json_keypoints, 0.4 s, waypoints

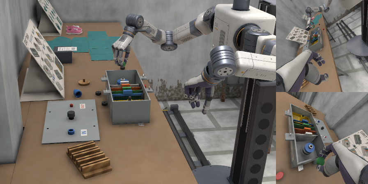R 545 -211 140, 5 1 -100, 72 69 4, 23, tips 15 26 124, 24 63 126, 5 64 126, -10 43 56, -22 42 51. L 381 481 220, 1 0 -100, -26 96 0, 35, tips 15 -22 125, 24 -71 125, 6 -72 126, -10 -40 66, -21 -39 59. Base. Camera 792 1525 752, -17 -90 -40, -98 18 3
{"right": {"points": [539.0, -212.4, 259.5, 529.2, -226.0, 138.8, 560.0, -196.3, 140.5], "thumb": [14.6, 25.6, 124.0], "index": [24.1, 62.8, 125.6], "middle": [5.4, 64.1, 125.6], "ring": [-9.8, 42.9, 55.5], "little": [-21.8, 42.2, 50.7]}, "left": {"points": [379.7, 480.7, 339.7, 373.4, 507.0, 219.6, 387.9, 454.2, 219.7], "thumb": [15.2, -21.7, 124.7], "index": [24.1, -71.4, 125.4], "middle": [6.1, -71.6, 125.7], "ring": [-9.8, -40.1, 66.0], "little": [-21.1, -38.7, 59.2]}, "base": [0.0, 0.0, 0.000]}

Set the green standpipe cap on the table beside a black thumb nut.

{"right": {"points": [531.8, -268.4, 196.0, 528.0, -277.5, 75.6, 548.2, -258.1, 76.7], "thumb": [18.6, 60.5, 110.1], "index": [20.8, 43.9, 118.5], "middle": [5.2, 45.9, 117.4], "ring": [-10.0, 42.3, 55.9], "little": [-21.5, 42.3, 50.8]}, "left": {"points": [379.5, 480.6, 339.5, 373.1, 507.1, 219.5, 387.6, 454.2, 219.5], "thumb": [15.4, -21.5, 124.7], "index": [24.2, -72.3, 125.6], "middle": [6.1, -71.5, 125.7], "ring": [-9.9, -40.1, 66.1], "little": [-20.8, -38.8, 59.3]}, "base": [0.0, 0.1, 0.000]}
